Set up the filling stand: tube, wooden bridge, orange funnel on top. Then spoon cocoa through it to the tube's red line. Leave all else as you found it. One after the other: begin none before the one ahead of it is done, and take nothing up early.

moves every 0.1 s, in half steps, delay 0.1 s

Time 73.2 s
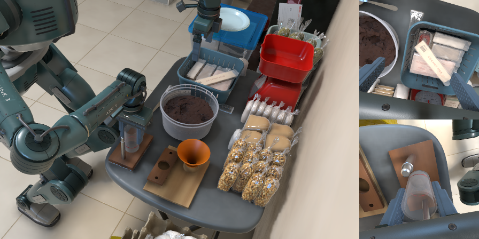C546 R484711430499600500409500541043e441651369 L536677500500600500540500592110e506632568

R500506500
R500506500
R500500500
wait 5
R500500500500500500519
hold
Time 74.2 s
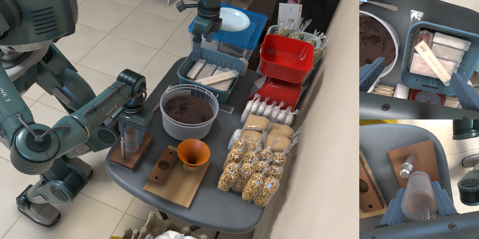C546 R484712431499600500409500541043e441651369 L536677500500600500540500592110e506632568

hold
hold
hold
hold
R500484500
R500466500
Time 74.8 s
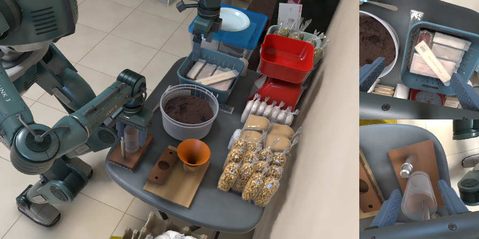C546 R484712430499600500409500541062e441651369 L536677500500600500540500592110e506632568

R500440500
R503426497
R526440479
R548468459
R564498441500500500500
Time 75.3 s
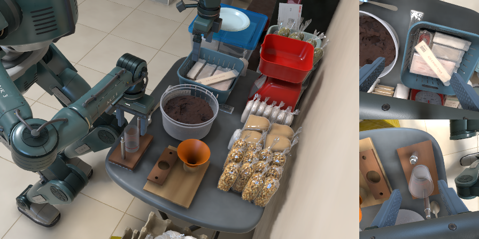C546 R486698429500600500409500541062e443645367 L536677501500600500540500592110e506632568

R570516434499500498503
R568524435
R561522444
R546516459
R531510474
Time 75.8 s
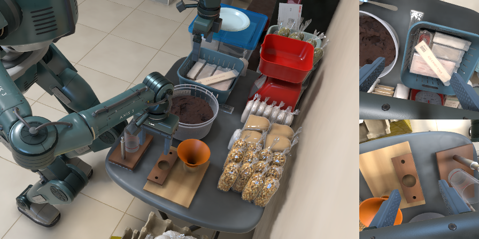C546 R503700414500600500409500541065e443644367 L536677500500600500540500592110e506632568

R514504488
R505502496
hold
hold
R499516498502498499500
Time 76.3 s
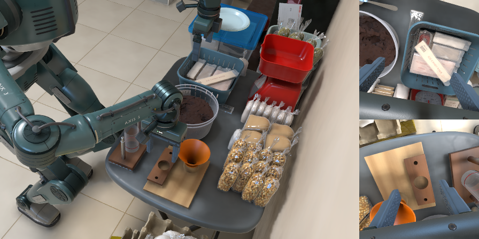C546 R507702410500600499409501541065e444644368 L536677500500600500540500592110e506632568

R498534496502496499494
R497556497e498518505
R497568499
R500566500498500501496
R500556500
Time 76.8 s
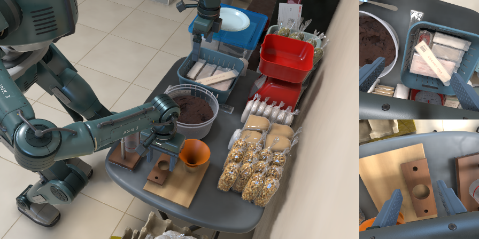C546 R506714409501600500408500539055e443647369 L536677501500600500540500592110e506632568

R500540500
R500530500
R500516500
hold
hold
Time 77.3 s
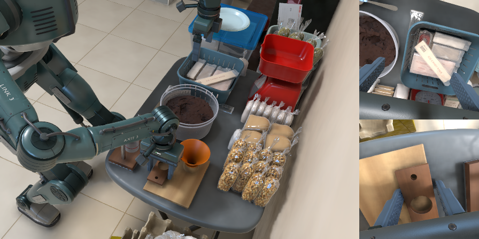C546 R507722410500600500408500539055e443652371 L536677500500600500540500592110e506632568

R500498500500500500493
hold
R500500500502500499493
R500500500502500499493
R500500500500500500500
hold
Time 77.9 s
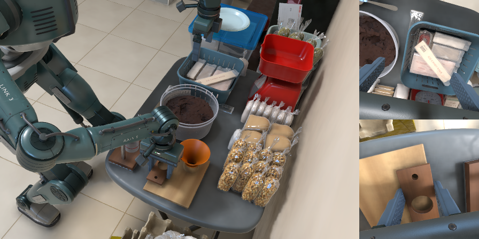C546 R507722410501600500408500539048e443652371 L536677500500600500540500592110e506632568

R500500500
hold
hold
R498482501
R493462505
R483438516
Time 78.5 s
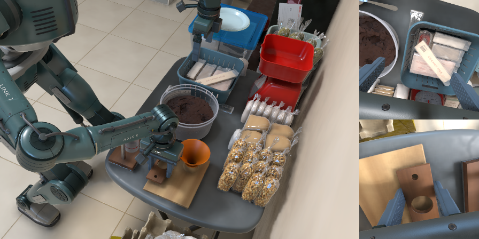C546 R506720410501600500408501539047e443652371 L536677500500600500540500592110e506632568

R470422527
R460410534e495462478
R454410536
R451424538
R446444537
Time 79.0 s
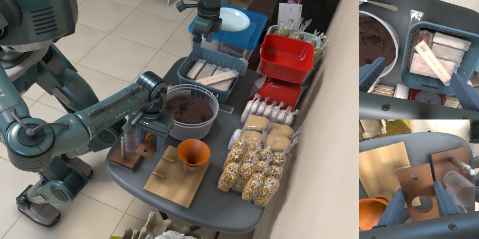C546 R497699417501600500408501539047e442644366 L536677501500600500540500592110e506632568

R442470533
R440492529
R449504523
R462506518
R480504510
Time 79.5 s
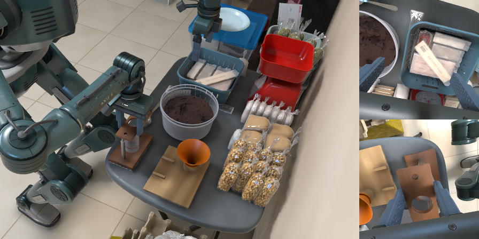C546 R483694425501600500408501539047e439643363 L536677500500600500540500592110e506632568

hold
hold
hold
R502502499
R502506499501500497500
R502510499
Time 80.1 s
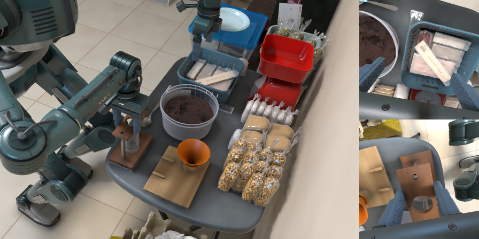C546 R481695425500600500408500539047e439644363 L536677500500600500540500592110e506632568

R502512499
R502512499
R500512500
R500510500
R500512500
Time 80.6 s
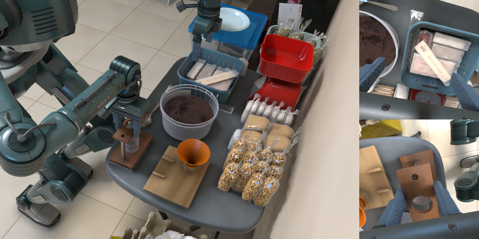C546 R482698425501600500408501539047e438645363 L536677501500600500540500592110e506632568

R500514500498500501500
R500514500
R500510500
R500508500
R500506500
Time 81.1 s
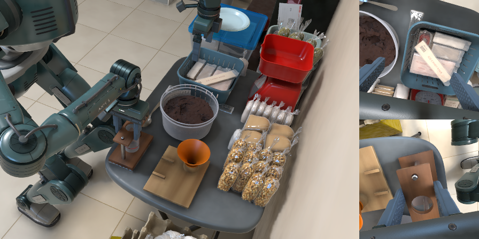C546 R482700425501600500408501539047e438646364 L536677501500600500540500592110e506632568

R500506500
R500508500
R500510500
R500510500
R500500500
hold
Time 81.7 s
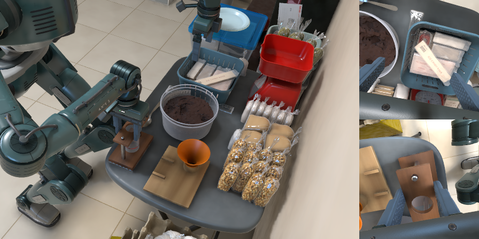C546 R482701425501600499408501539047e438647364 L536677501500600500540500592110e506632568

hold
hold
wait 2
R499500498500500500515
hold
R500500500
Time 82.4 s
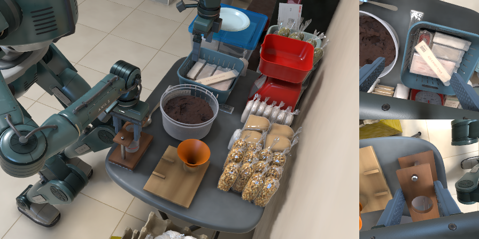C546 R482701425501600500408501539054e438647364 L536677501500600500540500592110e506632568

hold
hold
hold
R500486500500500500503
R504470498500500500512
R520456496
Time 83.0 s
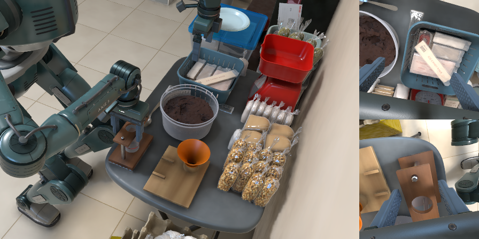C546 R481700425501600500408501539065e438646364 L536677500500600500540500592110e506632568

R543454493500500500509
R571468488
R589486485501500502509
R596494482
R601494482500500500509
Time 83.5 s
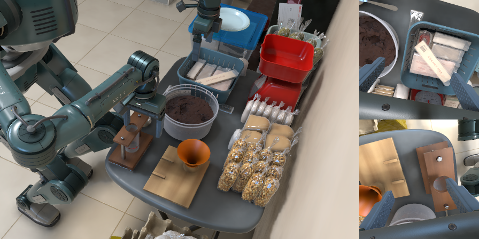C546 R495691423500600500408500539091e444641367 L536677501500600500540500592110e506632568

R601494482
R599494483499500498507
R593494483
R583496485500500500503
R563498489
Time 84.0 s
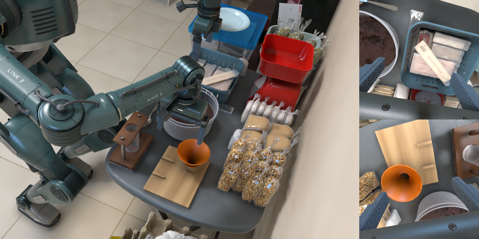C546 R520690419500600500408500539107e456638379 L536677500500600500540500592110e506632568

R541498494
R520500496
hold
hold
hold
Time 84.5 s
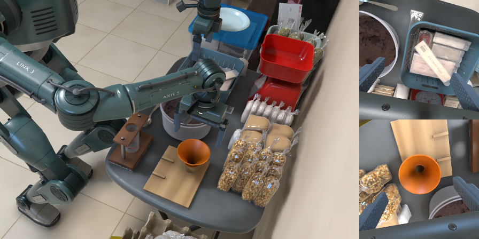C546 R530689417500600500408500539110e461636387 L536677500500600500540500592110e506632568

R497514499
R496532500500500500497
R496554500e494520500
R497566499500500500497e495524504
R500564500
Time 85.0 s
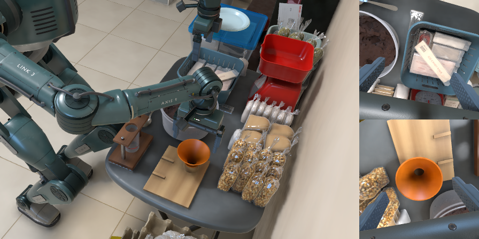C546 R529697417500600500408500539104e460639386 L536677500500600500540500592110e506632568

R500554500
R500538500
R498528501
R500514500
R500506500
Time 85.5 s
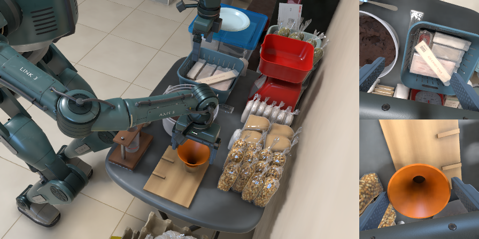C546 R529708417500600500408500539104e460644389 L536677500500600500540500592110e506632568

hold
R500500500500500500497
hold
R500500500500500500497
hold
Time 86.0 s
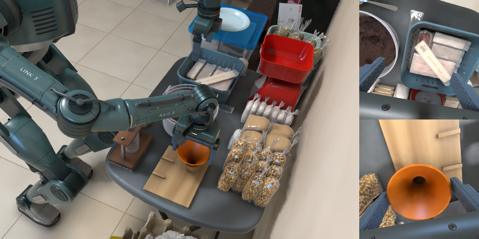C546 R529709417500600500408500539099e460645389 L536677501500600500540500592110e506632568

R500500500500500500497
hold
R500500500500500500497
hold
R500500500500500500497
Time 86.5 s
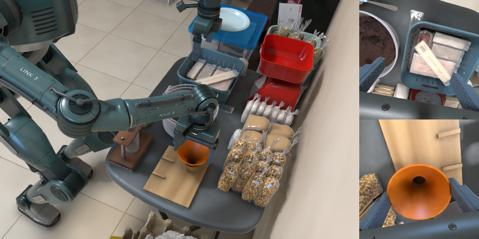C546 R529709417500600500408500539093e460645389 L536677500500600500540500592110e506632568

hold
R500500500500500500497
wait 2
R500484500
R498464501
R494436502
R483420505
R454422510
R426436515e467480442
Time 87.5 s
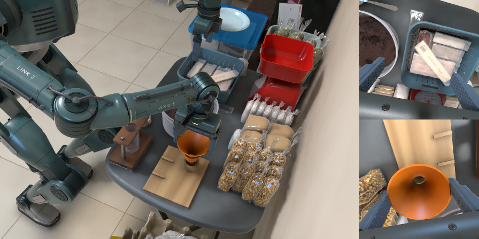C546 R528697417500600500408500539093e459640385 L536677501500600500540500592110e506632568

R412446517e463482442
R409452520e464486450
R412460523e465494458
R417472523e472498468
R426484524501502502500
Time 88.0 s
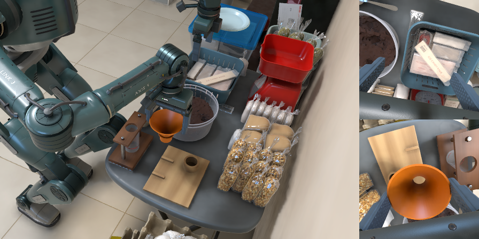C546 R506683422501600500408501539093e450636371 L536677500500600500540500592110e506632568

R433496526
R437504526
R439506525
R451506522
R464506517
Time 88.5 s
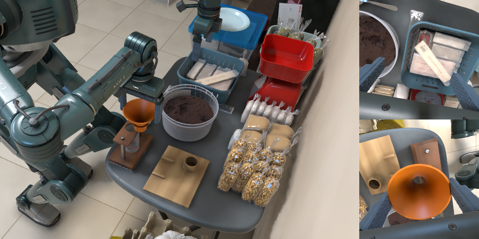C546 R489681428500600500408500540093e445638367 L536677501500600500540500592110e506632568

R482504509
hold
R500500500
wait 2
R500504500
R501508502501500497500
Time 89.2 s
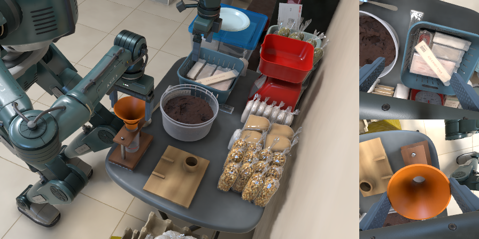C546 R484682430500600500408500540093e445639367 L536677500500600500540500592110e506632568

R501512502
R500512500
R500512500
R500510500
R500500500
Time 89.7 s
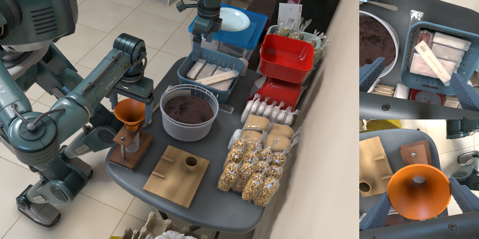C546 R484685431501600501408501540093e444640366 L536677500500600500540500592110e506632568

hold
hold
hold
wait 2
R500492500
R500484500
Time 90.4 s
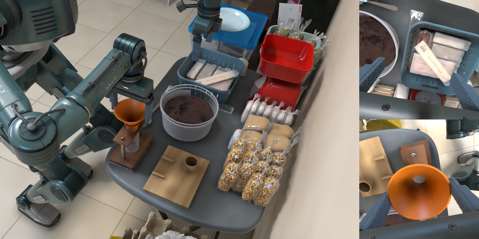C546 R484684431501600501408500540093e444640366 L536677500500600500540500592110e506632568

R500486500
R500494500
hold
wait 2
R501504502
R501508502498500501500
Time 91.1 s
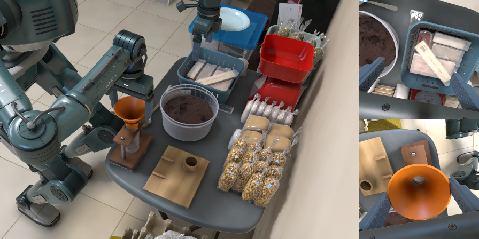C546 R484682430501600501408501540093e444639366 L536677500500600500540500592110e506632568

R500512500
R500512500
R500512500
R500510500
R500500500
